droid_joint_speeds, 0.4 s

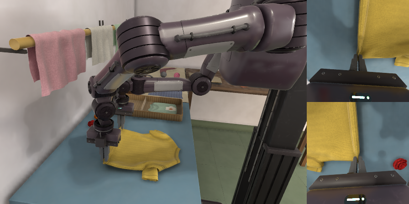R joints 18 -5 -14 73 -13 -90 -65, 535 -87 48, 2 0 -100, 100 5 2, 4. L joints 81 22 -120 72 -55 0 56, 523 149 49, 2 0 -100, -100 -5 -2, 3. Torso joints 825. Base. Camera 275 707 547, 12 -91 -40, -99 -16 6

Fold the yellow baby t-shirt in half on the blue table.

[0.23, -0.03, 0.02, -0.45, 0.02, 0.19, -0.03, 0.95, -0.13, -0.22, -0.03, -0.49, 0.03, 0.20, -0.18, 1.00, 0.000, 0.000, 0.000, 0.000]
